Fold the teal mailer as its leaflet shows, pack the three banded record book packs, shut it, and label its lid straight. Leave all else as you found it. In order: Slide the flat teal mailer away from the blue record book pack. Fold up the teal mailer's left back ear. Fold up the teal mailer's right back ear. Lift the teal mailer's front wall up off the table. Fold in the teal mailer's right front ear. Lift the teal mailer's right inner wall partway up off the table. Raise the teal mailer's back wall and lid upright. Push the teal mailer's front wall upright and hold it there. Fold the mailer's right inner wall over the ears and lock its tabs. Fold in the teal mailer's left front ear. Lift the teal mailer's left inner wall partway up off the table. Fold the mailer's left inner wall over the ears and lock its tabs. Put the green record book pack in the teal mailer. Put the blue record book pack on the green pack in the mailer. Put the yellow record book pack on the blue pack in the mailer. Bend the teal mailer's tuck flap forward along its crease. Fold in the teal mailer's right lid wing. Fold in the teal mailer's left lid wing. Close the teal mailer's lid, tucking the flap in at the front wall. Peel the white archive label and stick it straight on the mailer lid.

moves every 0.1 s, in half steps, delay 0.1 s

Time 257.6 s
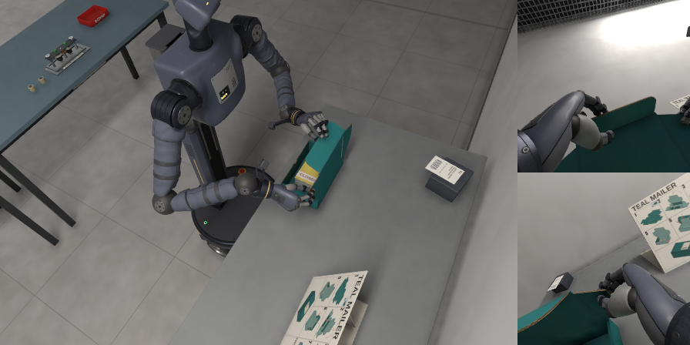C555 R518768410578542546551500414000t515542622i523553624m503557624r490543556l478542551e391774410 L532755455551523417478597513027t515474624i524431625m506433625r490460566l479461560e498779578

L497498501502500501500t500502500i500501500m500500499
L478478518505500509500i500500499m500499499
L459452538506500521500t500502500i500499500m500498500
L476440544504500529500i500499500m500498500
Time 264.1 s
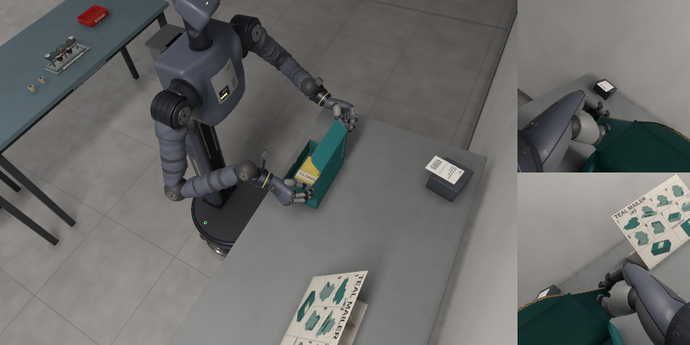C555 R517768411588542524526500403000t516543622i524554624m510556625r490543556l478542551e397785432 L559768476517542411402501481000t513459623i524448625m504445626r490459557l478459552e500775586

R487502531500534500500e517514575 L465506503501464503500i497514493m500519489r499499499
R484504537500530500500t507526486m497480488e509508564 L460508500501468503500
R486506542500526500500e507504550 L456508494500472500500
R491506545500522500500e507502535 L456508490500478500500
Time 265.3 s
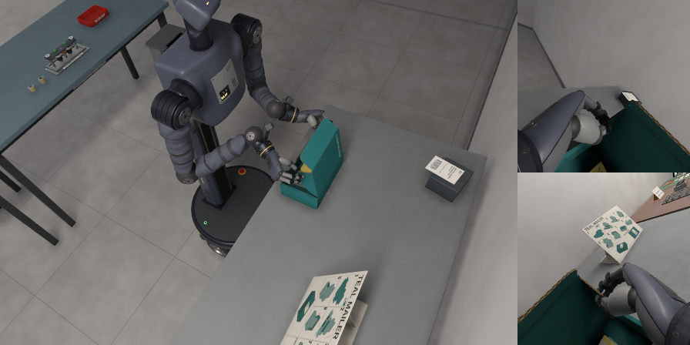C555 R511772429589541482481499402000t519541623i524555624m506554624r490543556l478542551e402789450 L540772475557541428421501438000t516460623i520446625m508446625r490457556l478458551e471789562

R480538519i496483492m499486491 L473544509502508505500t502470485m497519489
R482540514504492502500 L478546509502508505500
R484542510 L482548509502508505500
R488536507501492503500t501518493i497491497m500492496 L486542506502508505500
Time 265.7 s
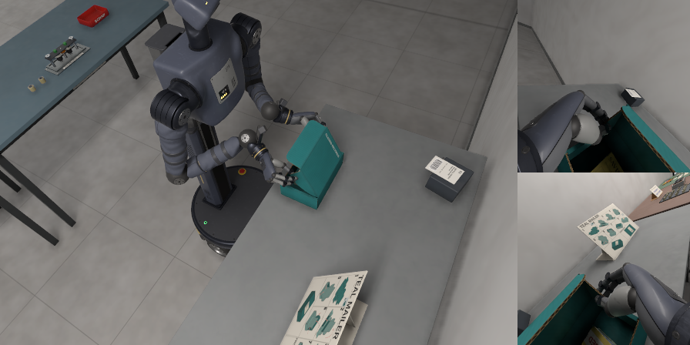C555 R505779431590541483482500402000t518541623i525555624m506553623r490543556l478542551e393787449 L535778478555541427420501440000t515460623i519446624m506447625r490457556l478458551e466787570

Rt500502499i499500500m500499500 L495528502m499517490
R503508504t500499499i500502500m500502500 Lt502469484
Rt500498499i501503500m500503500
Rt500497500i501504500m500504500 L500508496
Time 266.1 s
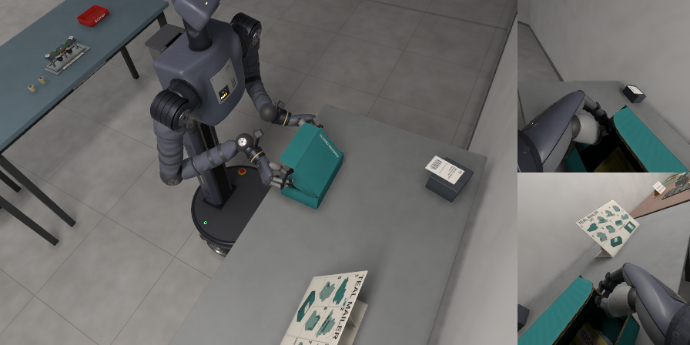C555 R503783432590541486484499401001t518539623i524556624m506554624r490543556l478542551e388786448 L533783480554541426419501441000t516460624i519447624m507447625r490457556l478458551e465786574

Rt499492501i500508501m500508501r500499502l500499501
Rt498491501i500510501m500508501r500498504l500498504 Lt499469484i501515493m498517489
Ri499508501m500507501r500497505l501497504
Rt498496501i499501501r500499506l501499505 Li499513495
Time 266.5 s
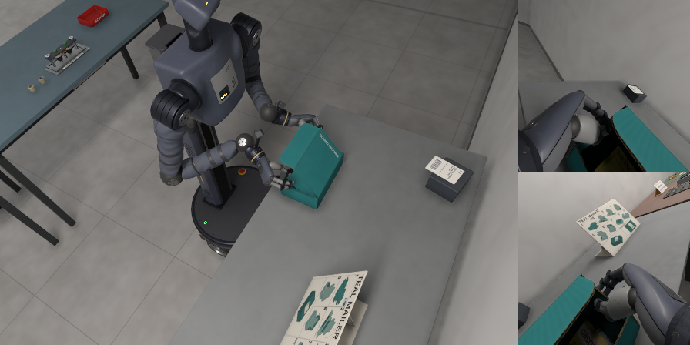C555 R503784432590542486485500401016t517532624i525565625m506562624r490542558l478541552e389786448 L533783480554541427419501441000t516461624i522447624m507447625r490457556l478458551e465786574

Ri499498500 Lt496468483i496507497m500513492
Rt499499500r500501503l500500503
Rr500500502 Lt496468483i496509496m501512493
Rr500500502l500500502
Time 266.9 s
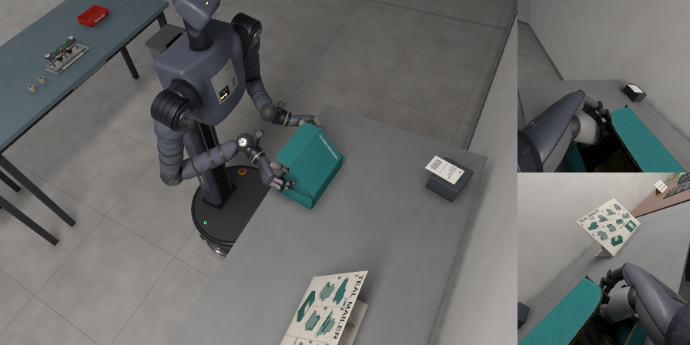C555 R503784432590542487485500401023t515528625i524566625m506566625r490541564l478540557e389786448 L533783479553542426419500442000t517461624i525447625m503449624r490457556l478458551e465786574

Li497511495
Rl501500501
hold
Rr500499500 Lt496469483i498512495
R503500499
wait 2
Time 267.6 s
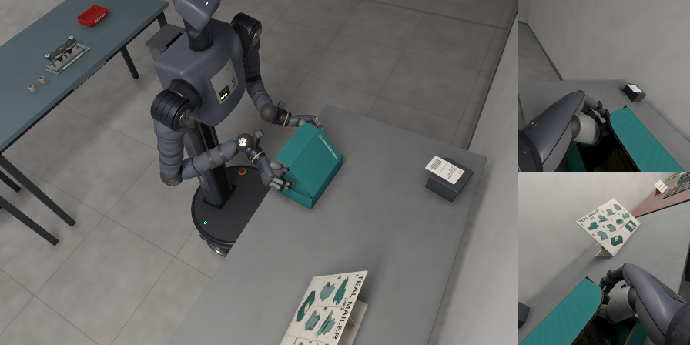C555 R503784432590542487485500401023t515528624i524565625m506566625r490540566l479539560e389786448 L533783479553542426419500442000t516461624i524447624m501449624r490457556l478458551e465786574

Lt495468483i497511496
hold
R497500501t500498500i500503500m500503500
R475496497501494507500
R450492489500486513500t500496500i500504500m500504500e448480457
R448486475500480518500t500495500i500504500m500504500e447472432 Lt494468483i497511495m503513493
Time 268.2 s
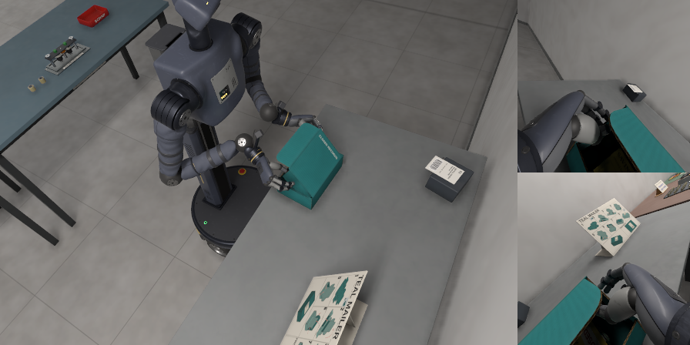C555 R501783432589544488487500401026t515526624i524567625m506568625r490540566l479539560e387785447 L533783480553542426419500442000t516461624i524447625m502449624r490457556l478458551e465786574

R466482461501476521500e463468415
R483482452499474524500t499500499i500505500m500505500
R492484447498474526500i500506500m500505500 Lt493466482i497509496m499509495
R502480441497474525500t496508499i500510500m500509500 Lt504465482i496512494m498511493
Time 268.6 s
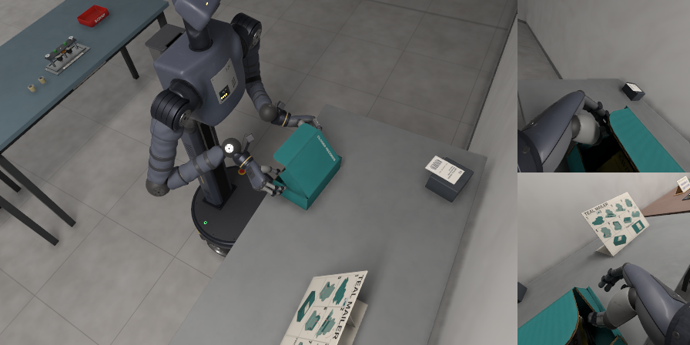C555 R494781427582557503504499400052t518505625i524572625m506573625r490540566l479539560e379780431 L532783478552542425418499443000t516463624i524450624m507451623r490457556l478458551e465786574

R511472436494474526500t495512500i500510500m500510500
R521458443494472526500t499495500i500511500m500512500e538450390
R520444445492472525500t500498500i500502500m500502500e545442393 Lt504468484i500515493m501513492
R510432452492474525500t501491500i500507500m500507500e542436405
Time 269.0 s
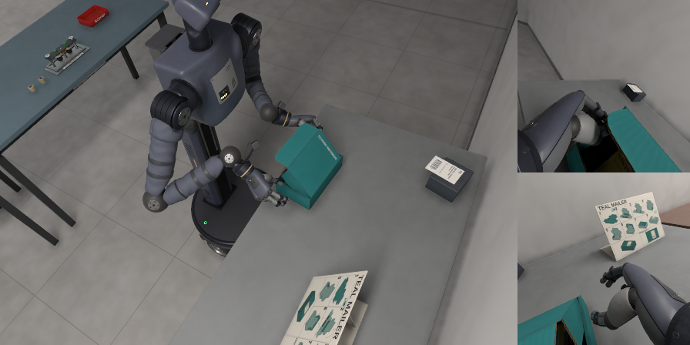C555 R495776415568572515524498403058t514511624i524585625m506585625r490540566l479539560e384771409 L532783479553542426419500442000t515461624i519449624m503450623r490457556l478458551e465786574

R501424461494474526500e540434417
R496424480494474526500e546440433 Lt503468484
R496432500494474526500t500497500e554452448
R500446527492474525500e571468464
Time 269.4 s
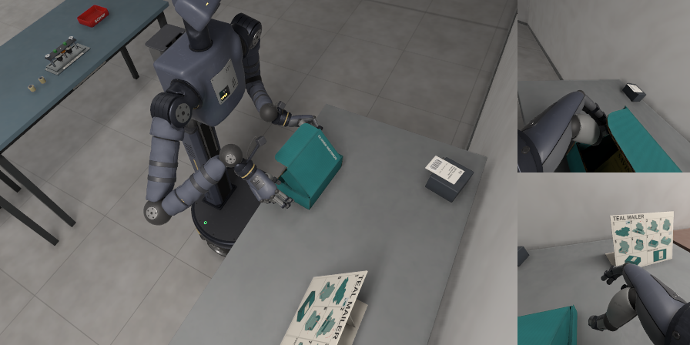C555 R495761406550584522542499409073t515503624i524591625m506591625r490540566l479539560e394757391 L532783479553542426418500442000t515462624i517449624m504450623r490457556l478458551e465786574

R507460550492474525500 Lt502468484i502515493
R516480577493476523500e609488486
R524498596493478523500e619476489
R537510598494478522500e622462493 Lt498467483i495511494
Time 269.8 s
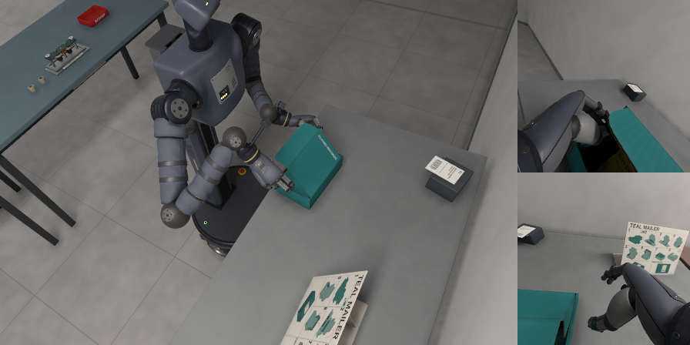C555 R496752416529593524558503419075t515502624i524592625m506592625r490540566l479539560e413752385 L533784479553542426419500442000t518462624i525450624m504451623r490457556l478458551e465786574

R547514592495478520500e620454501
R555516587495480520500e620448510
R561516585495480520500e616440519 Lt498468484i497514494
R561516585495480520500e609434527
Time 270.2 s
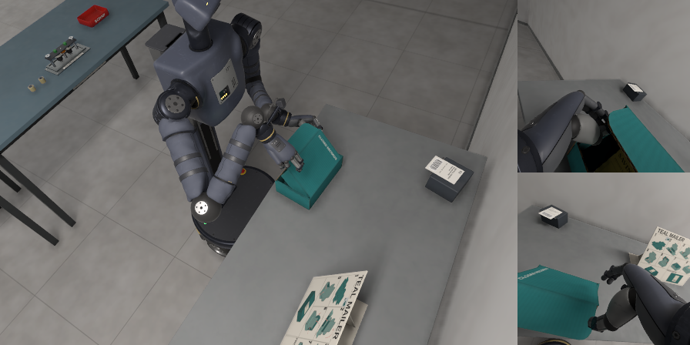C555 R504755437510597523569509429075t515501624i524592625m506592625r490540566l479539560e439743385 L532784479552543426418500442000t517462624i522448624m504450623r490457556l478458551e465786574

R561516585495480520500e603430535 Lt498468484i499515493
R561516585495480520500e599426544
R558514582496482518500e589426550
R538508554498488513500e554452535 Lt497468484i501515492
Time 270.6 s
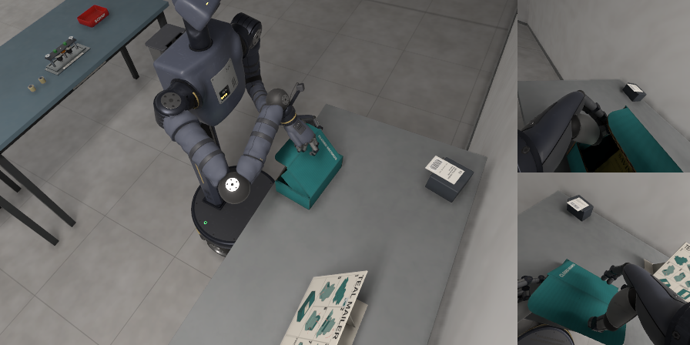C555 R516759455492598518577517439075t515501624i524592625m506592625r490540566l479539560e463727393 L533783479552542426418500442000t516462624i519449624m504450623r490457556l478458551e465786574

Re518482513
R500500500
R497500496501500498500 Li499514493
R498502499
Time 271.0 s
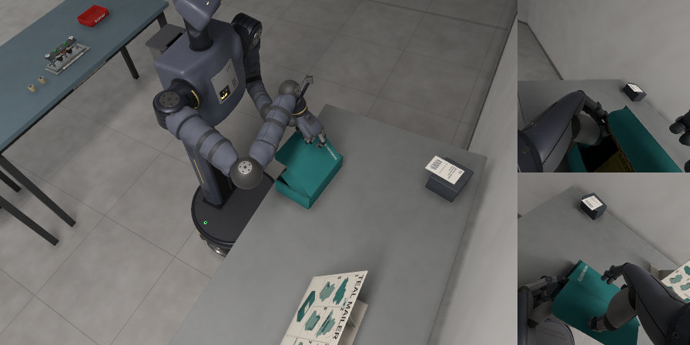C555 R521760462486598516579521443075t515501624i524592625m506592625r490540566l479539560e470721398 L533784479552542426418500442000t516462624i521449624m504450623r490457556l478458551e465786574

R496514503501502498500e497494496
R493526505501504498500e499486497 Lt496468484
R488530505498504499500e502494501
R488530507498504499500 Lt498474489i498511495m501511494
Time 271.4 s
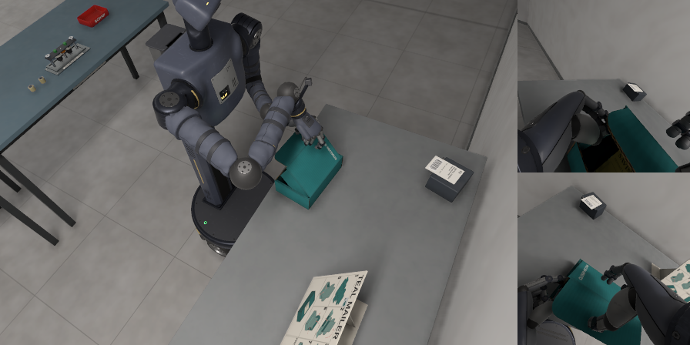C555 R520763463487598517579521442075t515501624i524592625m506592625r490540566l479539560e469720398 L533784479552542426418500442000t516462624i523449624m504450623r490457556l478458551e465786574

R493520505 Lt498490496i499504498m501504498
Lt500501500i500499500m500499500
R498502499 Lt500502500i500498500m501498500
Lt499503500i500497500m500497500
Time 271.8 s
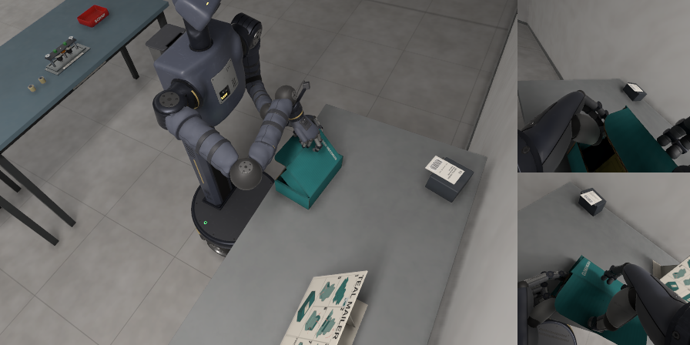C555 R519767464488598516578520440075t515502624i524592625m506592625r490540566l479539560e469721398 L533784479552542426418500442000t517463624i523448624m504450623r490457556l478458551e465786574

Lt499503500i500496500m500496500
Lt499508500i501489501m500488502r500500503l500501503
Lm501489502r500500504
Lm502492501r500504505l501503504
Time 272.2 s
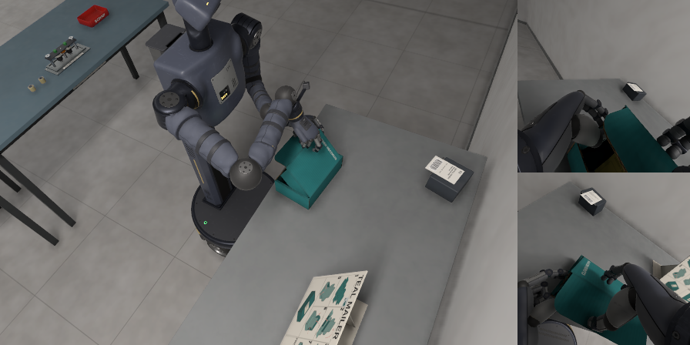C555 R519767463487598516578520440075t515502624i524592625m506592625r490540566l479539560e469721398 L533784479552542426418500443010t516468624i523442624m504443624r490457557l478459552e465786574

Li500497500r500502505l501501504
Lm501498500r500500503l501501504
Lr500499503l500499503
Lr500500502l500500502
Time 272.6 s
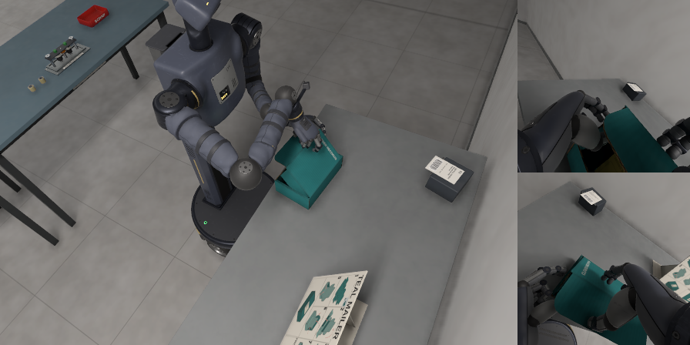C555 R519767463487598516578520440075t515502624i524592625m506592625r490540566l479539560e469721398 L533784479552542426418500443023t515472624i524435625m506435625r490459563l479461557e465786574

hold
Lr500501501
L500500504t500502500i500498500m500497500
L494496526505506503500
L488490552511514505500t500503500i500496500m500496500e519474571
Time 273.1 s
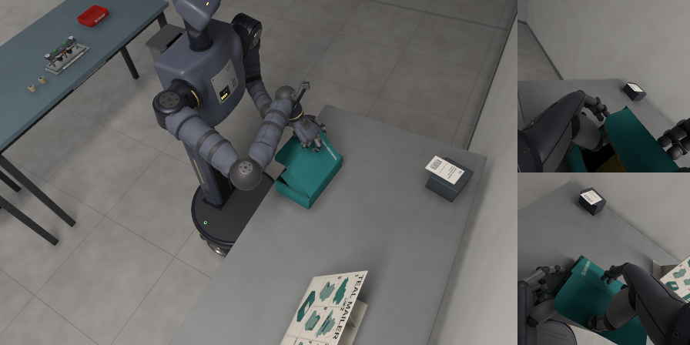C555 R519767463487598516578520440075t515502624i524592625m506592625r490540566l479539560e469721398 L532784480551543426418500443026t515474624i524433625m506433625r490460566l478461559e465786575

Rt500501500 L501484558516520508500t500504500i500495500m500496500e542466583
L518480549520526510500e565462572
L532480531520530510500t500505500i500495501m500495501e582460560
L538482514518532509500t500503500i500497500m500497500e594456548
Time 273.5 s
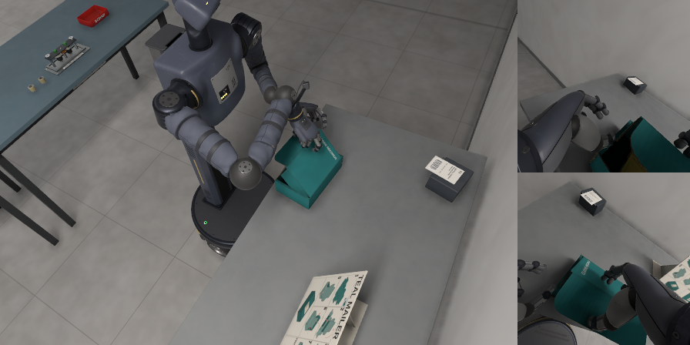C555 R518767464487598516578520440074t515502624i524592625m506592625r490540566l479539560e469721398 L533781491536555425409501458035t515478624i524428625m506428625r490460566l478461559e473779590

Rt500500501 L541470493512534508500t500510500i500491500m500491500e602454532
L542454483505534507500t500502500i500498500m500498500e604450520
L535442479504536506500t500509500i500492500m500492500e599442517
L522440482502536505500t500502500i500498500m500498500e588434521
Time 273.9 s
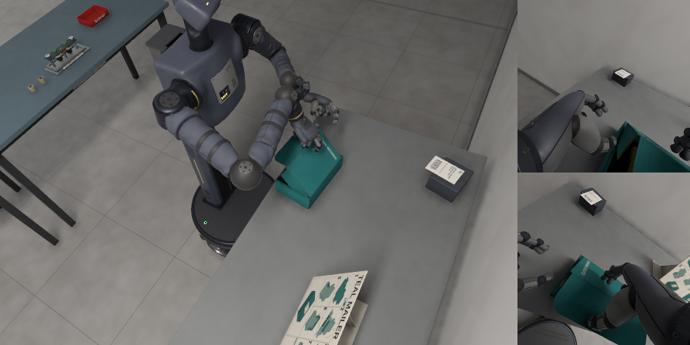C555 R519767463487598516578520440075t515502625i524592625m506592625r490540566l479539560e469721398 L541773490514562423402498481048t515485625i524422625m506422625r490460566l478461559e495769598

L506444487500536504500t500510500i500490500m500490500
L493452492500538504500t500502500i500498500m500498500
Rt500500499 L492464489502538505500t500509500i500491500m500491500
L498476486502536505500t500515500i500485500m500485500
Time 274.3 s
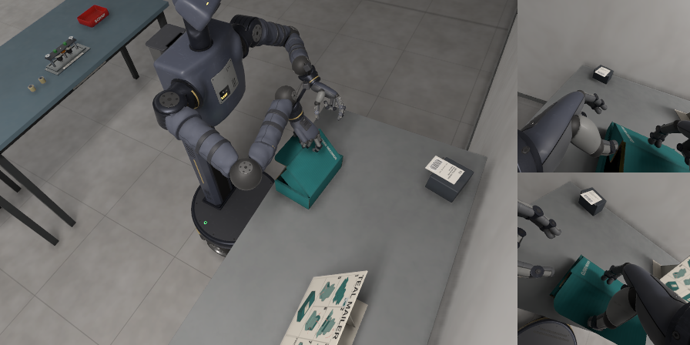C555 R519767463487598516578520440074t515502625i524592625m506592625r490540566l479539560e469721398 L541762487490563423401496509062t515492625i524415626m506415625r490460566l478461559e510755603

L507486481500536504500t500515500i500488500
L513492478500536504500i500492499
L516496477502536505500
L516498477502536505500i500498500m500499500
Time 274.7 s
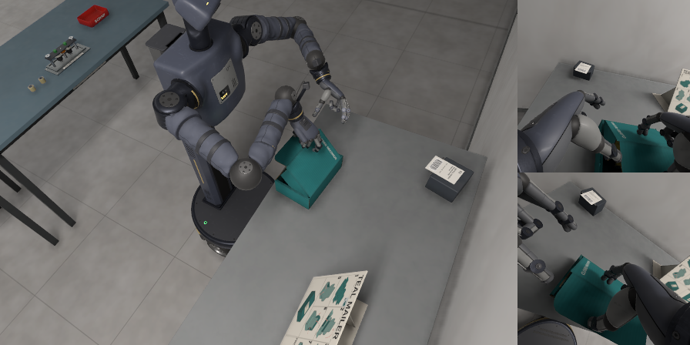C555 R519767463487598516578520440075t515502624i524592625m506592625r490540566l479539560e469721398 L542759483468563429407492535092t515507625i524400625m506400625r490460566l478461559e519744604

L516500477500536504500
L516500477500536504500
L516504477500536504500
Rt499501500 L514506476502538505500
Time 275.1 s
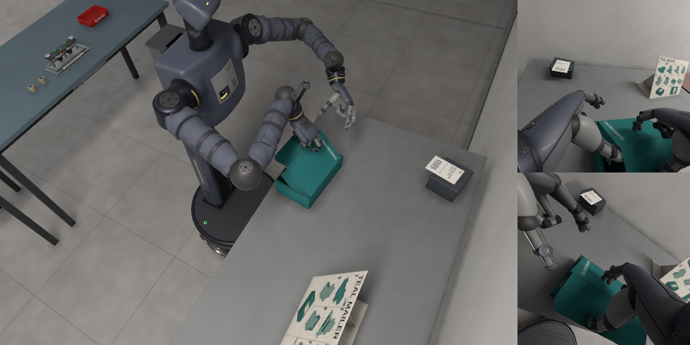C555 R519767464487598516578520440075t515502624i524592625m506592625r490540566l479539560e469721398 L545759478448562441420489559094t515508624i524399626m506399626r490460566l478461559e526743598

R500500500 L513510473502538505500
L513516473500536504500
L515524474501536503500
L514536476501536503500
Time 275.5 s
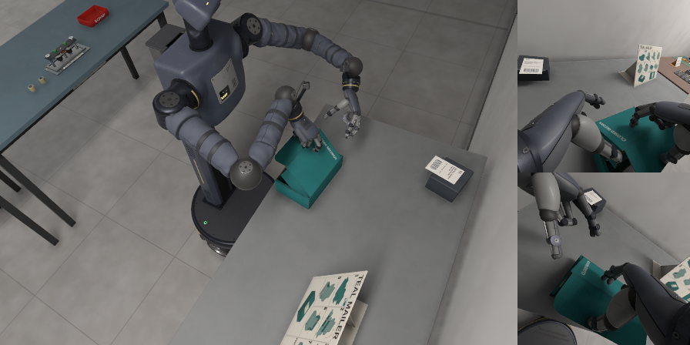C555 R519767464487598516578520440074t515502624i524592625m506592625r490540566l479539560e469721398 L548762473432560458440485578094t515508624i524399626m506399626r490460566l478461559e532747585

L511560477501534503500
L511586478501530503500
Rt500500501 L510600480501526503500
L509604482501524503500
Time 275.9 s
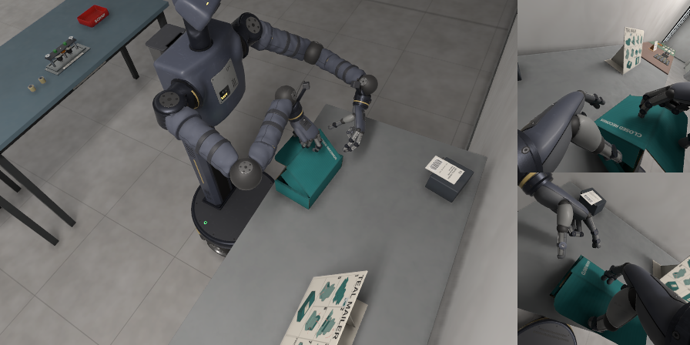C555 R519767464488598516578520440074t515502624i524592625m506592625r490540566l479539560e469721398 L550776469422558477461484591094t515508624i524399626m506399626r490460566l478461559e534753570

L509604482501524503500
Rt501500500 L511598483500524500500
L505564489500516500500
L502524496
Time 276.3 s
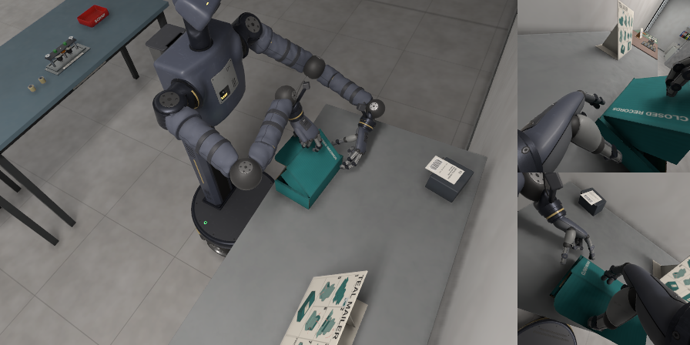C555 R519767463487598516578520440075t515502625i524592625m506592625r490540566l479539560e469721398 L552797466418556492479483596094t515508624i524399626m506399626r490460566l478461559e534757552

hold
hold
hold
Rt500500499
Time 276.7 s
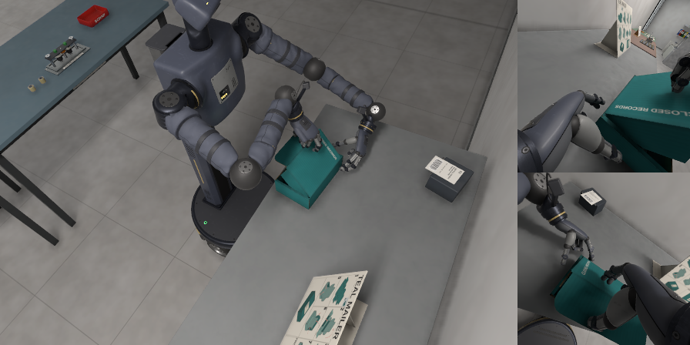C555 R518767464487598516578520440075t515502625i524592625m506592625r490540566l479539560e469721398 L552799466418556492479483596094t515508624i524399626m506399626r490460566l478461559e534757549

R497504501496502494500 L497500501
R492510507486502482500 L489500504
R487516514479500474500t499501500 L484500506
R483518516476500471500 L481498506
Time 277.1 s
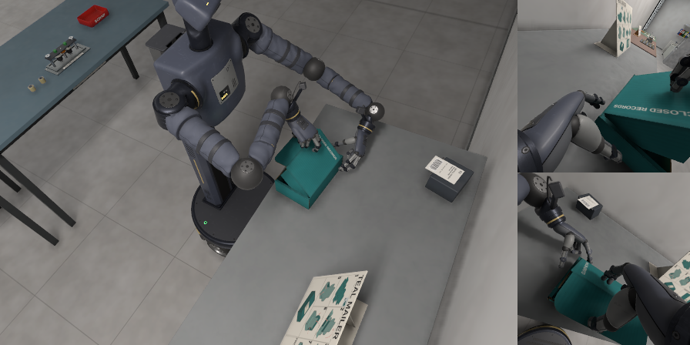C555 R518769464496599510579509439074t515502624i524592625m506592625r490540566l479539560e470722399 L550799466418556492479483596094t515508624i524399626m506399626r490460566l478461559e533758550

R485518513476500471500 L484498506
R488522510478500472500
R496526505479500474500e522504528
R503530499483500480500t501500501 Li500502500e505494503
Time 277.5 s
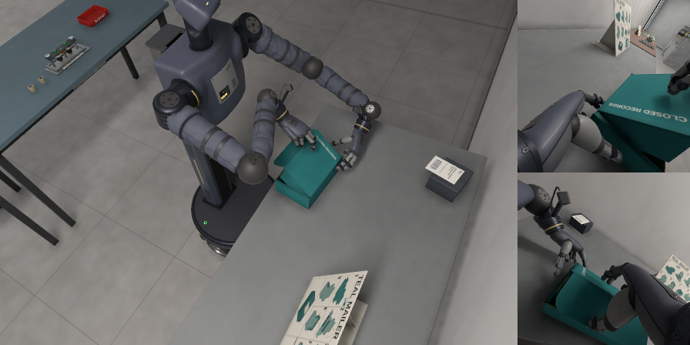C555 R516773466517598494578483440074t514502624i524592625m506592625r490540566l479539560e474724404 L548799467418556492479483596094t515508624i524397625m506399626r490460566l478461559e532759554

R512530490492500489500
R519532485502500501500
R523530480508502511500t502502500 Li500503501
R526528479511500514500t502504500
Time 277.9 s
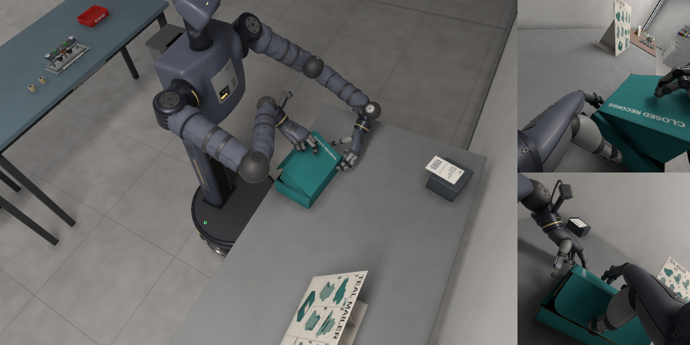C555 R519779464522597490577477440077t514499624i524592625m506592625r490540566l479539560e475725406 L548799467418556492479483596094t515507624i523397625m506399626r490460566l478461559e533758554

R521522484510500512500
R512514490t502507501 Li501503501
Rt502507501 Li501504501
Rt502507501
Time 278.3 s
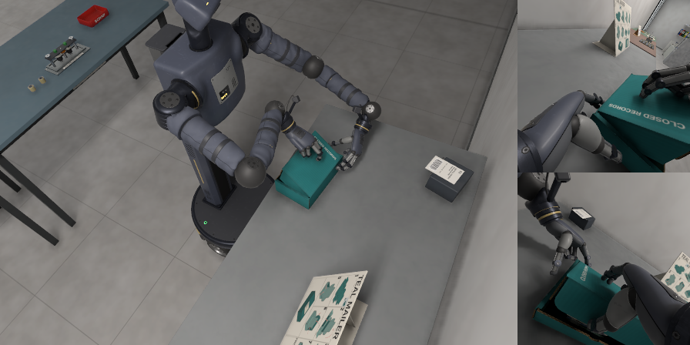C555 R522783462514599496578486439078t515499624i524592625m506592625r490540566l479539560e472726402 L548799467418556492479483596094t515507624i524398625m506399626r490460566l478461559e533758554

Rt502507501
Rt502508501
R499506502497500496500r500501501
R495516506490500488500
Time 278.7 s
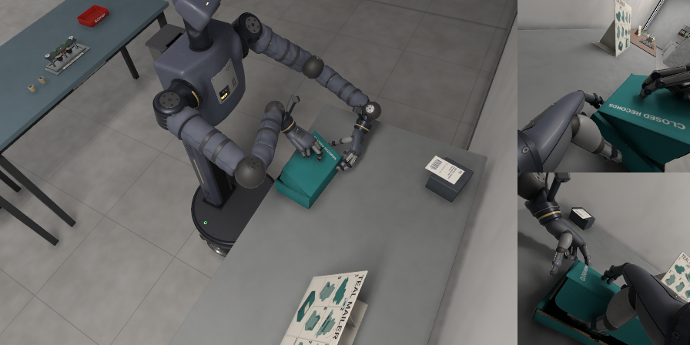C555 R522783461515599495578485439076t515501624i524592625m506592625r490540566l479539560e472726402 L548799467418556492479483596094t515507624i524398625m506399626r490460566l478461559e533758554

R488526510485502481500t501507501 Li500504501
R488530510485502480500e516520530
R491524509488500483500
R496512505r500499500
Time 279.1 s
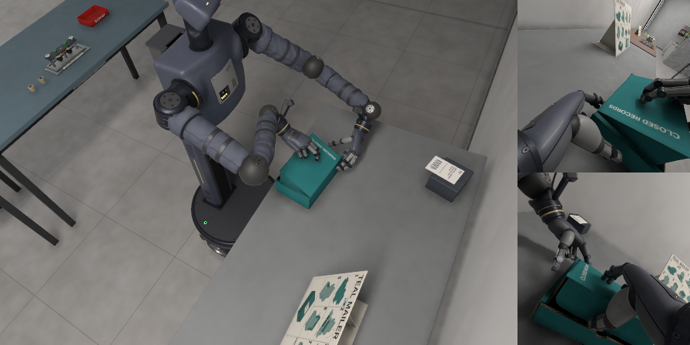C555 R520788463526595486575471441074t515502625i524592625m506592625r490541566l479539560e474730407 L548799467418556492479483596094t515507624i524398625m506399626r490460566l478461559e533758554

Li501505502
hold
Rt502504500
R498502499503500504500
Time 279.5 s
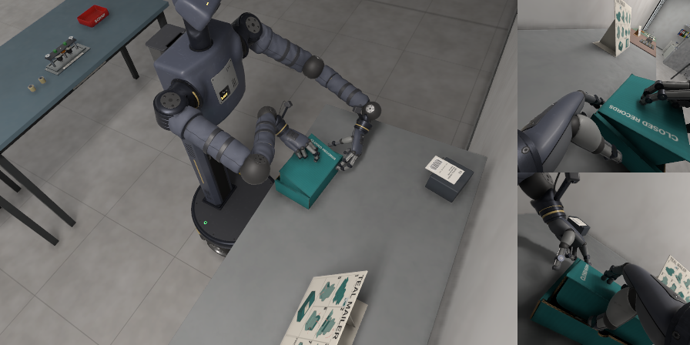C555 R520789463528595485575468442073t515503625i524592625m506592625r490541566l479539560e475730408 L548799467418556492479483596093t515507624i524399626m506399626r490460566l478461559e533758554

R495498496511500514500t502503500r500499500 Li500504501
R492494494516502521500t501503500 Li500504500
R491494491520502523500t500503500 Li500503500
R491498491521500526500 Li500501499
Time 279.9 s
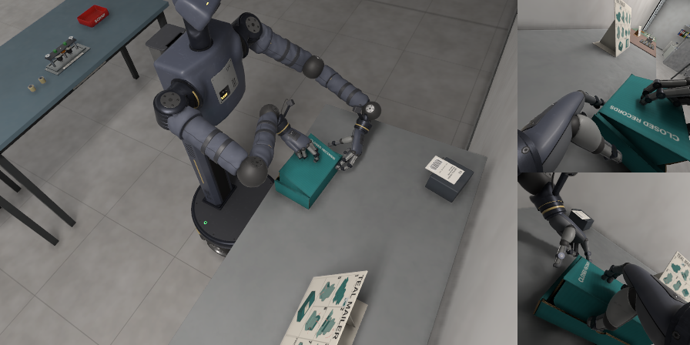C555 R518788463518598492578481440077t516502624i524593625m507595625r490540566l479539560e473730405 L548798467418556492479483596092t515507624i524402627m506399626r490460566l478461559e533758554

R493504492521500526500m499495501e480488472 Li500498498
R495508497520500528500t499503500i499498500m498494501e484494479 Li501496498
R496510500522502528500m498493501e484500483 Li501494497
R496510500519502525500t499502500m498492501 Li501492496
